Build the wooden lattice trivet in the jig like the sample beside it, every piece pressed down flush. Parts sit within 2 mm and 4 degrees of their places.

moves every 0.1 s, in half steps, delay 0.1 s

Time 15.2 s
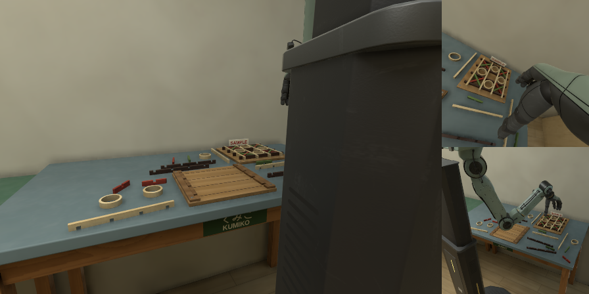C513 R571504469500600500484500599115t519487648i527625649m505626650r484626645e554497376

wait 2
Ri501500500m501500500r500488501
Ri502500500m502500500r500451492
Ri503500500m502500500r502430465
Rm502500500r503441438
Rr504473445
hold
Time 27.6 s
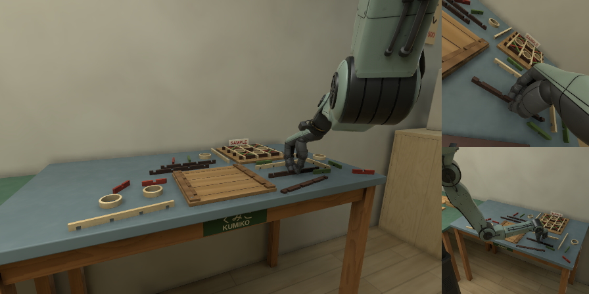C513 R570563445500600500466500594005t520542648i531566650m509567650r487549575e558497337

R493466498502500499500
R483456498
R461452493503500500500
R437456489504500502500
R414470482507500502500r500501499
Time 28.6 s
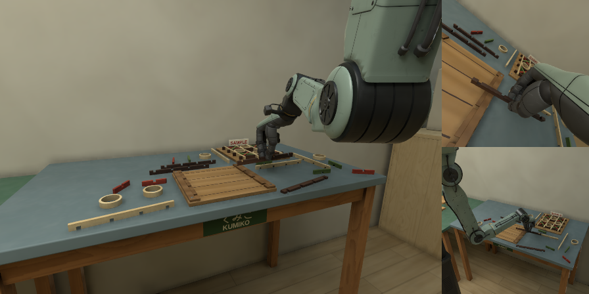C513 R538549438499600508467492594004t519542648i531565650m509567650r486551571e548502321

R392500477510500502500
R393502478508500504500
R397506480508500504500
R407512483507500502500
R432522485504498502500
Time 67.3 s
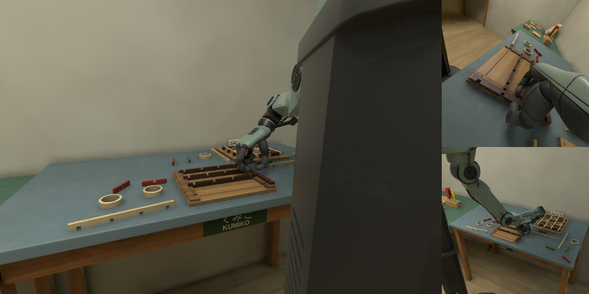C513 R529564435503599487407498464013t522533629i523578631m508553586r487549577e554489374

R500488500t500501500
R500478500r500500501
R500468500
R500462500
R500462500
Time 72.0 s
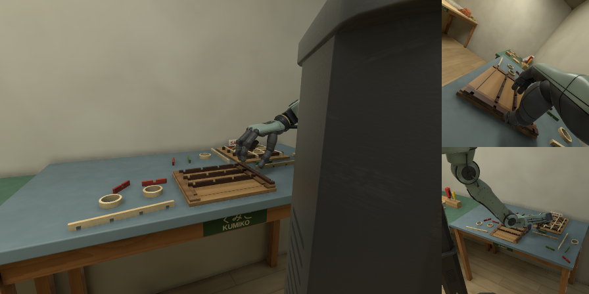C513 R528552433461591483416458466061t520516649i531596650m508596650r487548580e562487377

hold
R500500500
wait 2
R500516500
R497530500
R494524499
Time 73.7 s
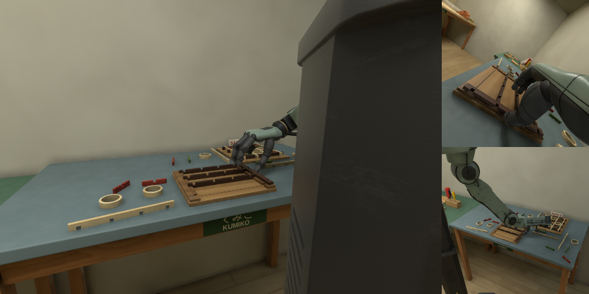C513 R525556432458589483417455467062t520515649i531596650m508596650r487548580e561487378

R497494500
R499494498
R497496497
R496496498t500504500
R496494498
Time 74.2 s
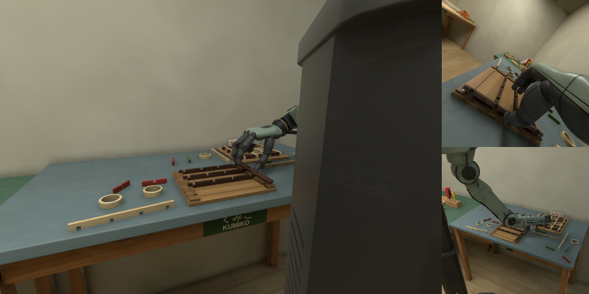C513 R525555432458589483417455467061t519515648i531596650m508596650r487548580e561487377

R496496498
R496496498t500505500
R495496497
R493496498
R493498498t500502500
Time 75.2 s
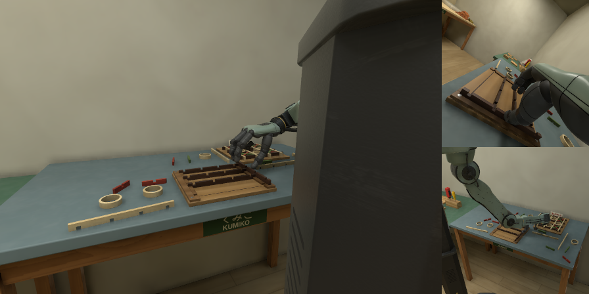C513 R523552431458589483417455466058t519518649i531596650m508596650r487548580e560489375

R496498498
R496496498
R496494498
R499492498
R503488500
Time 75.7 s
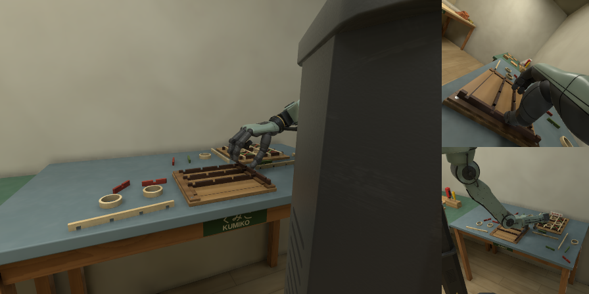C513 R521551431458589483417455467060t519517649i531596650m508596650r487548580e559489374

R504484502t500499500
hold
hold
hold
R500498500
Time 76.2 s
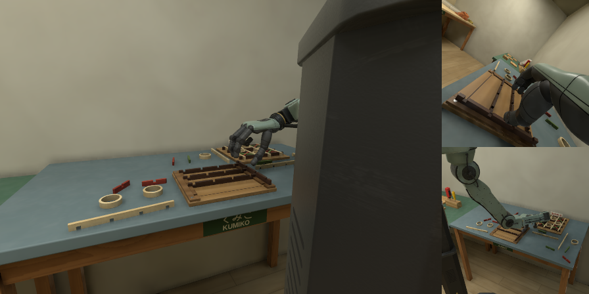C513 R522549431458589483417455467060t519516649i531596650m508596650r487548580e560490373

hold
Rt500502500i500498500m500498500
R507502502502500496500t500505500i500495500m500494500
R514504504502500493500t500509500i500491500m500491500
R519506508504500492500t500511500i500490500m500490500
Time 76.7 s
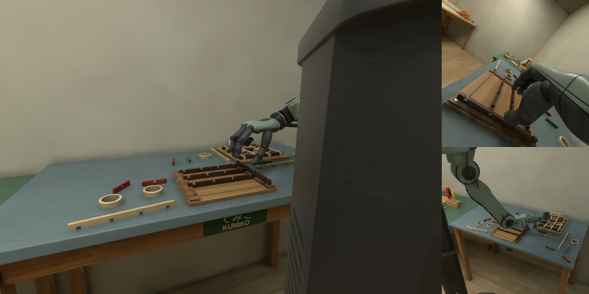C513 R523549431460590484417456466054t519519649i531593650m508592650r487548580e560490373

R523508510504500492500t500511500i500489500m500490500
R522510508504500492500t500510500i500489500m500489500
R519510508504500492500t500508500i500494500m500494500
R514510504502500493500t500503500i500496500m500496500
R508510504501500494500t500499500
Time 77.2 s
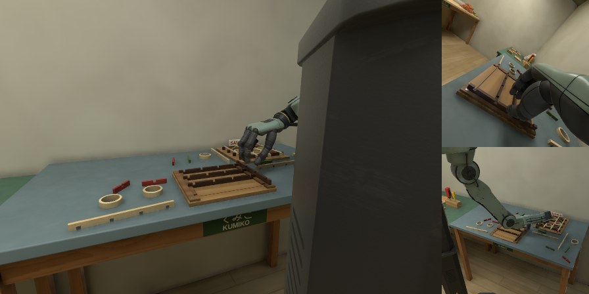C513 R529552434466593487414464465024t519534649i531578650m508578650r487548580e561489374

R504510502502500496500t500503499i500496499m500496499r500500498
R503510500t500501500i500499500m500499500r500500499
R500508500t500502500r500500501
R500504500i500501500r500500501
hold
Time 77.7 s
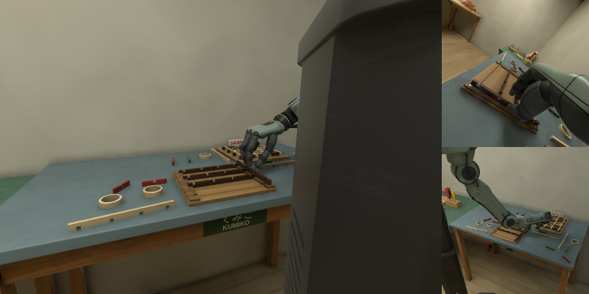C513 R530554434468594487413466465021t520536649i531576650m508575650r487548580e561489375

hold
hold
R499510498t500503500i500497500m500496500
R499518498t500505500i500495500m500495500
R500518500t500505500m500494500
R501516502t500505500i500495500m500494500
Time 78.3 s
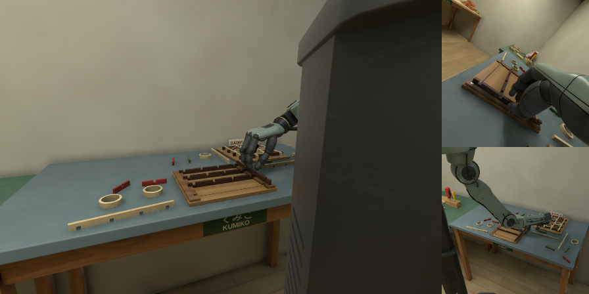C513 R530557434468594487413466465014t520539649i531572650m508572650r487548580e561489375

R501510502t500504500i500495500m500494500
R501504502t500504500i500495500m500499499
Rt500499500i500495500
Rt500502499i499499499m500497499
Rt500505498i499498498m500495499r500500497
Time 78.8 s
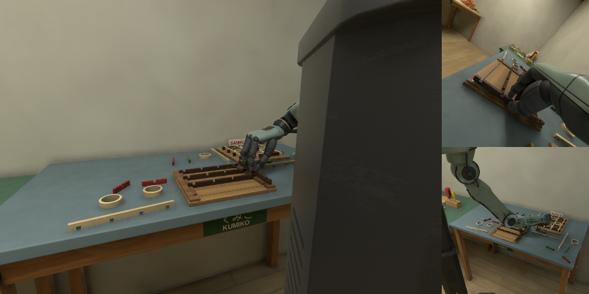C513 R530558434468594488413466465006t520542649i531567651m508568650r487548580e561488376

Rt500506498r500500496
hold
Ri500498500r500500497
Rr500500497
Rr500501497
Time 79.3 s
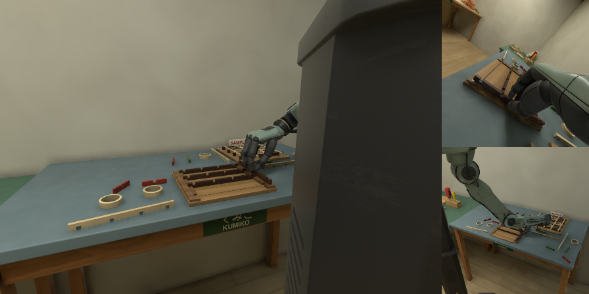C513 R530559434468594488413466465005t520543648i531568650m508566650r487548575e561488376

hold
R502494499t500505499r500501498
R502486499
R497476500502500490500
R494472499506500482500
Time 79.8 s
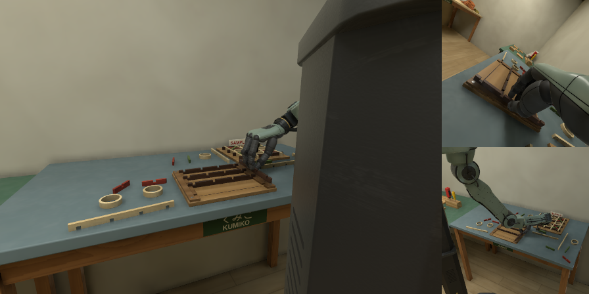C513 R530557434469594488413467465005t520543649i531567650m508566650r487550572e561488376

R495472497510500477500
R493476498510500471500
R492482496511500468500
R492486496512500470500
R496492498508500481500
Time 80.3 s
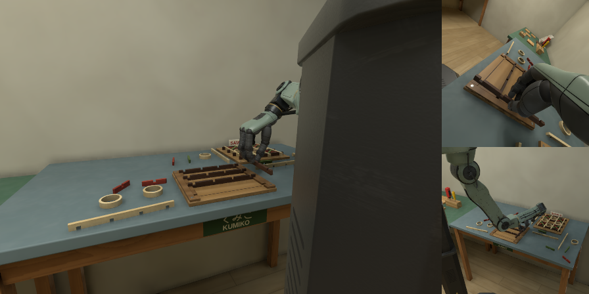C513 R529550433495600498407494463005t520543649i531567650m508566650r487550571e556493366

hold
hold
hold
hold
B496500500
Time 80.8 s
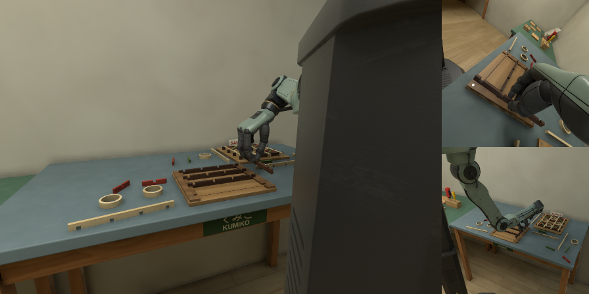C513 R529550434500600500407500463005t520543649i531567650m508566650r487550571e554495364

B485500500
R499498498 B471500500
B462500500
B461500501
B467500501
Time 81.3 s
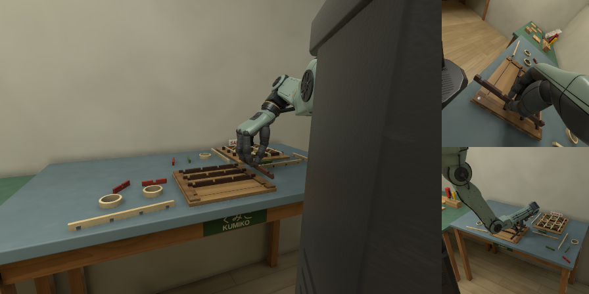C513 R527550421500600500407500463005t520543649i531567650m508566650r487550571e552494354

B481500501
hold
hold
hold
hold
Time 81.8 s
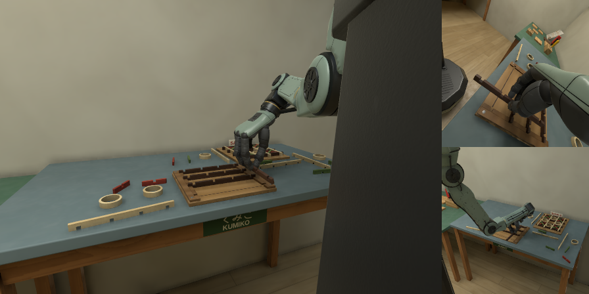C513 R525550415500600500407500462005t520543649i531567650m508566650r487550571e550495344

hold
hold
hold
hold
R499500498500504500500
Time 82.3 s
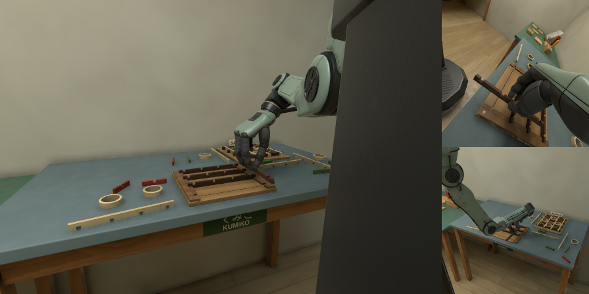C513 R526550414500600500407500463005t520543649i531567650m508566650r487550571e550495345

R496498495500508500500
R494500492500520500500
R488502489501532502500
R484502487501544502500
R482502484501552502500
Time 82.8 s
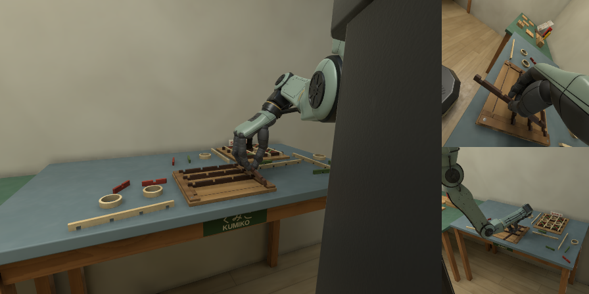C513 R524550412500600500402500481005t520543649i531567650m508566650r487550571e551497339

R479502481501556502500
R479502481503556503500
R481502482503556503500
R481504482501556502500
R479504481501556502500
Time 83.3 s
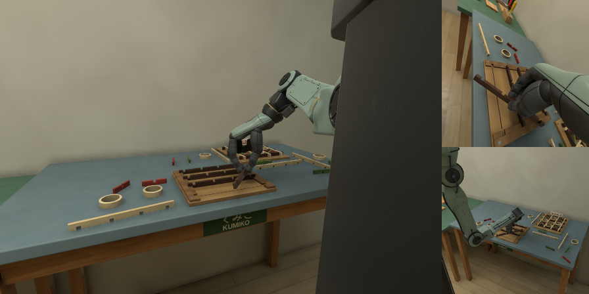C513 R518550408498600501406498534005t520543649i531567650m508566650r487550571e550502318

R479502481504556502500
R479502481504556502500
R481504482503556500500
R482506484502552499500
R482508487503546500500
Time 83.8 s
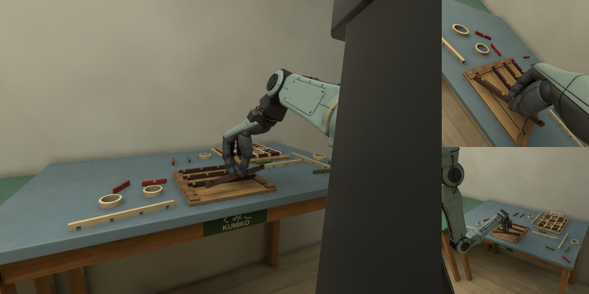C513 R513551403499600504437497577005t520543649i531567650m508566650r487550571e550503297

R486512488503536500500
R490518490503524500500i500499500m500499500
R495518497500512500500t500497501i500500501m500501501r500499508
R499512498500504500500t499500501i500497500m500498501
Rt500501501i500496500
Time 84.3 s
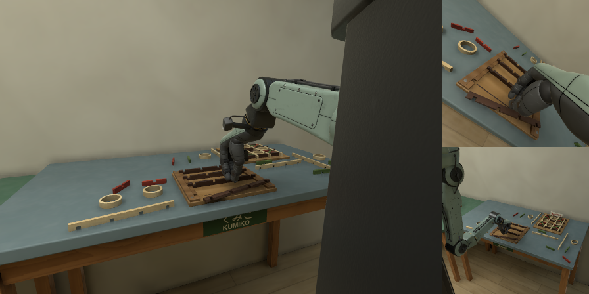C513 R510555400500600505458496590000t520546648i531566650m508564649r487549576e554502291

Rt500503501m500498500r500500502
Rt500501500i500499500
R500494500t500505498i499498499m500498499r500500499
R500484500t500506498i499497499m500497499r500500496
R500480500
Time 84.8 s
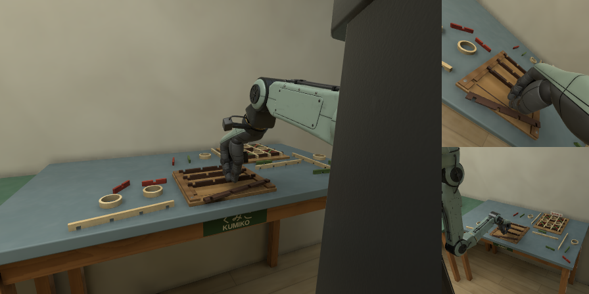C513 R510554400500600506458495590000t520549648i530562650m508562650r487549579e554502290

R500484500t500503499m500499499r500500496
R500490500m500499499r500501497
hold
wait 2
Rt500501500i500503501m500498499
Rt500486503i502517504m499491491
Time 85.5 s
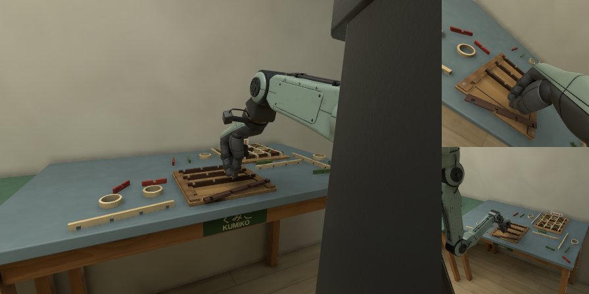C513 R510551400500600506458495590000t519549648i530561650m508561649r487550573e554502290

Rt499467504i498539504m498484469r500499502
Rt497452501i491552499m499489451r500499505
Rt501460498i490538497m501501455r500499506
Rt502472496i493526495m502507474
Rt502483496i496512496
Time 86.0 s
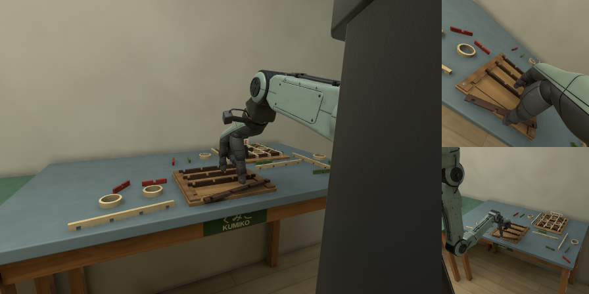C513 R510551400500600506458495590058t518504651i524613652m507548600r487548578e554502290

Ri498506498m500501497
hold
Rm500500499
Rt500508501i500495501
Rt500512501i500490501
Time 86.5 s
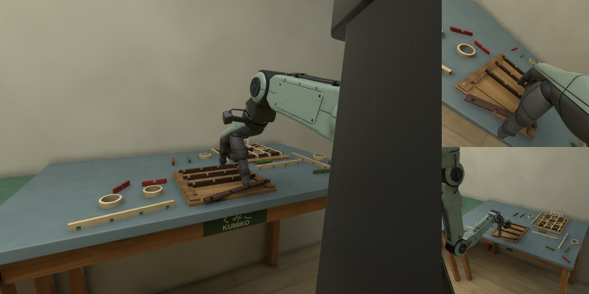C513 R510551400500600506458495590082t520487647i520625649m508552590r487548580e554502290

R502500499t500514501i500490501
R503502500500498500500t499512500i499491500
R504504499t499511500i499491500
R504504499497496500500t500509498i500490500
R506504498497496500500t500510492i500490495
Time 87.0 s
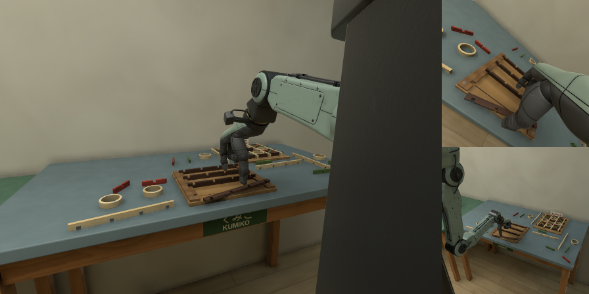C513 R511552400500600506457495590056t519506648i519609650m508552590r487548580e554502290

R506504498498496501500t502511485i501490490
R506506498498496501500t502510483i501490485
R504504499499496498500t502506488i502491485
R504504499499496498500t501506495i502491491
R506504498497496500500t501506498i502491496
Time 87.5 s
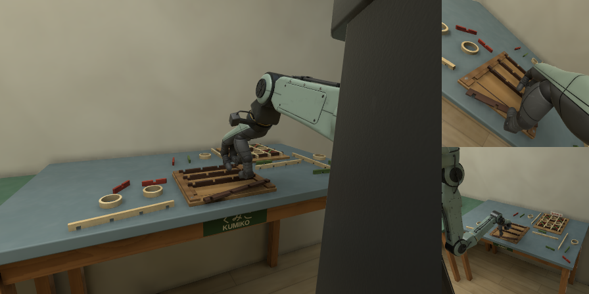C513 R512553400500600504453497588030t522522630i521591634m508552590r487548580e553502291

R506504498498496501500t500507499i501494499
R504504499500496500500t500507500i501495500
R506506498499496498500t499497500i500499499m500500499r500500499
R506506498497496500500t500497500i500499500m500501500r500500501
R506504498497496500500t500501500i500499500m500501500r500500501
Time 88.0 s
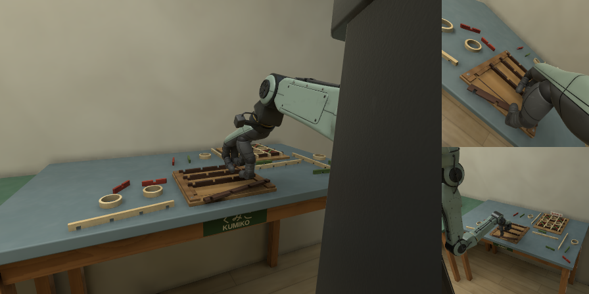C513 R514554399500600502450498586017t522530629i523581630m508552590r487548579e552502291

R504504499497496500500m500500501
R504506499498496501500t500505500
R504508499500496500500t500501499i500498499m500499499r500500499
R504512499i500499500m500500499
R503518497
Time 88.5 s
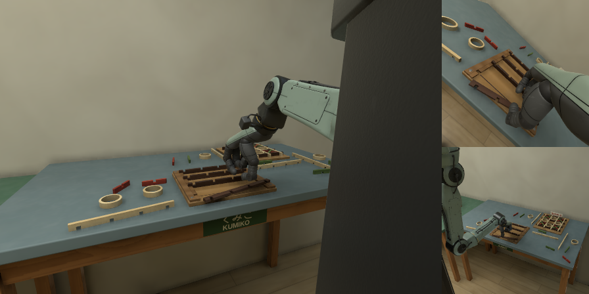C513 R515556399500600501446499584015t522532629i523580630m508552590r487548580e552503291

R502520499498498501500t500502500i500498500m500500498r500500498
R500516500t500500501i500500501m500500501r500500501
R501508502t500502500i500498500m500500499r500500499
Rt501500500i500501500m500500501r500500501
R500500500i500501500m500500501
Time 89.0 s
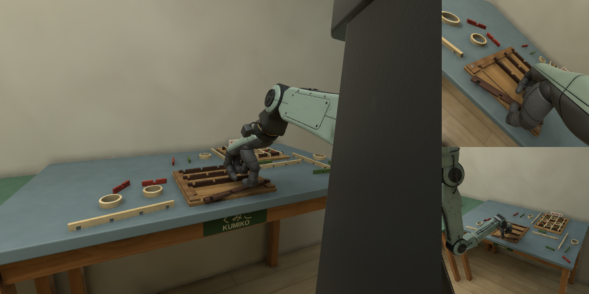C513 R515560399500600500445500584014t522532629i523579631m508552589r487548579e552503291

hold
hold
R500508500
R500516500
R500518500
R500516500
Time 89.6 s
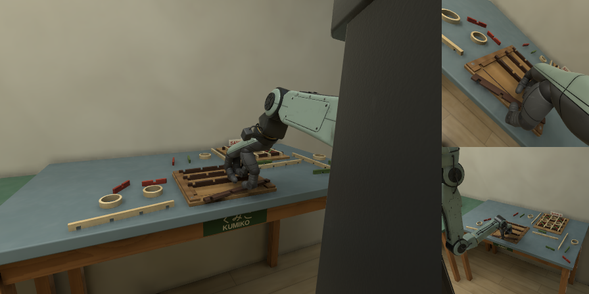C513 R515562399500600500445500584014t523532628i523580631m508552590r487548580e552503291

R500514500
R500510500
hold
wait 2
Rt499503500i500496500
Rt499505500i500495500
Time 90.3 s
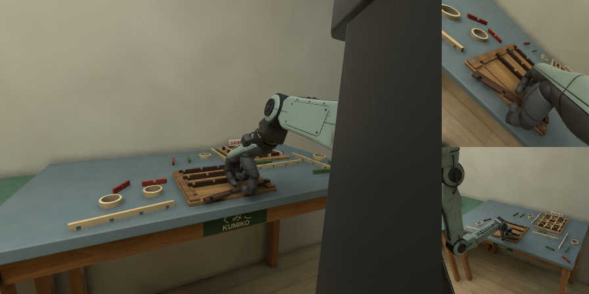C513 R515565399500600500445500584014t523532628i523580631m508552590r487548580e552503292

Ri501495500
Rt500503500i501495500
Ri501495500
Rt500502500i500495500
Rt500502500i500495500
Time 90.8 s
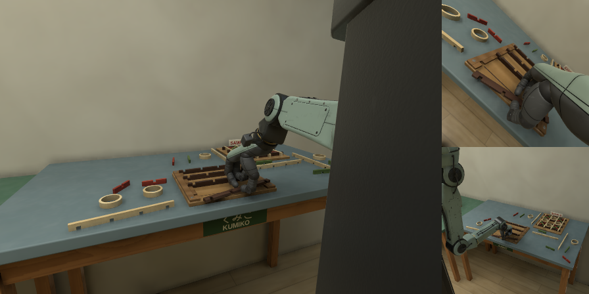C513 R515565399500600500445500584005t522538629i524572631m508552590r487548580e552503291

Rt500503500i500495500
Rt500499500i500499500
Rt500501499i500498498m500500499r500500499
Rt501503498i501497497m500499496r500500496
R500502500
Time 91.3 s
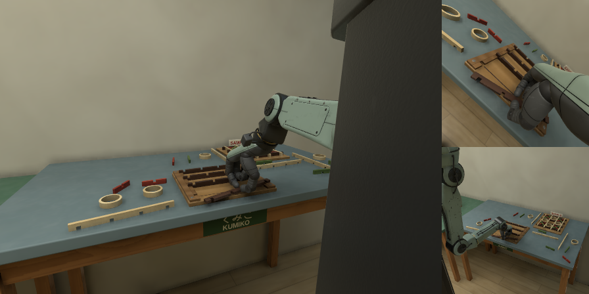C513 R515565399500600500445500584003t522538629i524569631m508552589r487548579e552503292

Rt501505499i501496499m500500496r500500496
Rm500500496r500500497
Rm500500496r500500497
Rt500504498m500500496r500501497
hold
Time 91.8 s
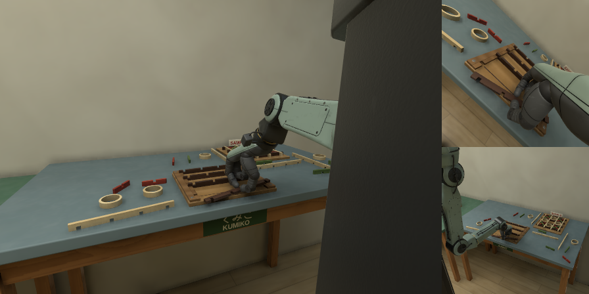C513 R515565399500600500445500584002t522539629i525569631m508552582r487548573e552503292

Rm500501497r500501498
hold
Rm500501498r500501498
hold
R500498500
R500492500
R500486500
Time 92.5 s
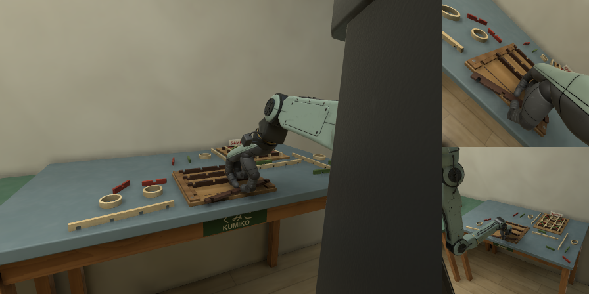C513 R515565398500600500445500584003t522539628i525569631m508553578r487550569e552503291

R500484500
R500482500
R500482500
R500486500
hold
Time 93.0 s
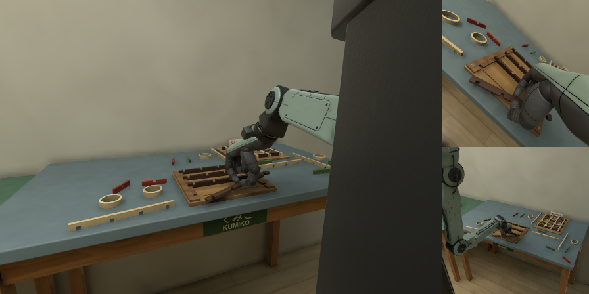C513 R515560398500600500445500584003t522539628i525569631m508553578r487550569e552503291

hold
hold
R500490500
R500478500
R500466500
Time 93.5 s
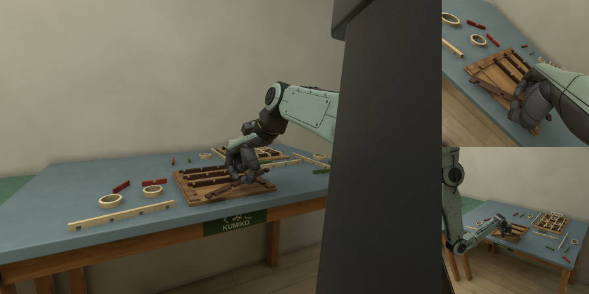C513 R515558398500600500445500584003t522539628i525569631m508553578r487550569e552503291

R500458500
R500454500
R500456500499500498500
R500474500
R500492500
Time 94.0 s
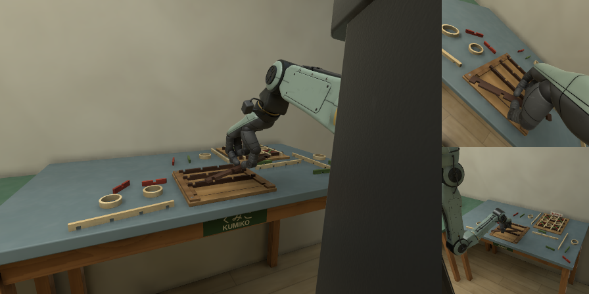C513 R515547398500600500445500584003t522539628i525569631m508553578r487550569e552503292

hold
hold
B501500500
B509500500
B522500500
B534500500
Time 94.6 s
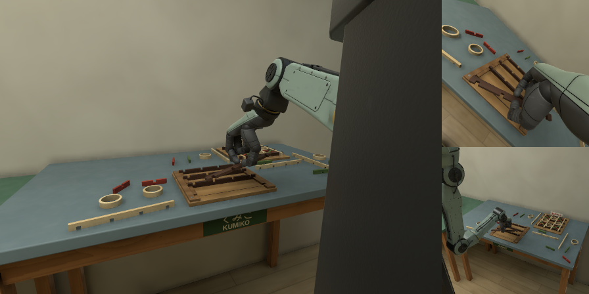C513 R516546399500600500445500584003t522539628i525569631m508553578r487550569e552503294

B539500500
B536500500
Rt501504499i500496497 B526500500
hold
hold
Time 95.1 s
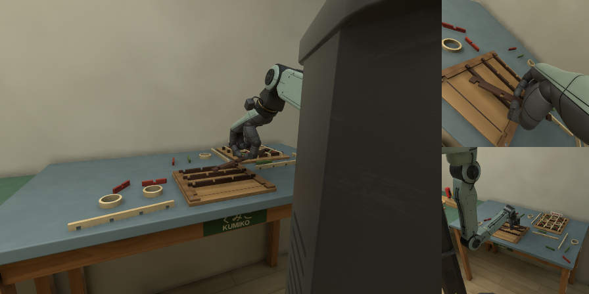C513 R519547419500600499445501584003t522539629i525569631m508553578r487550569e555503312

hold
hold
hold
hold
hold
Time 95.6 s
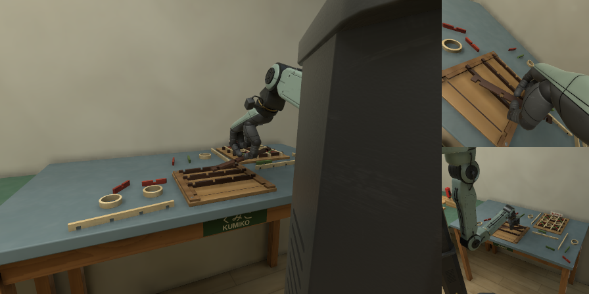C513 R519547417500600500445500584003t522538629i524568630m508553578r487550569e555503311

hold
R500498500500496500500
R504502505500492500500
R507504512498480501500
R510504515497468503500
